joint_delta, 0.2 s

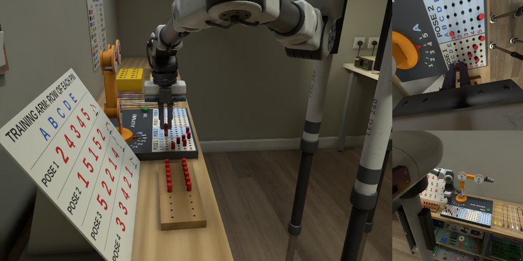R joints -51 108 103 131 85 68 13, 594 -77 90, 0 -1 -100, -100 0 0, 10. Torso joints 660. Camera 610 815 430, -11 -92 -37, -99 11 1

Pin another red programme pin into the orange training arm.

R589491499475498507435490
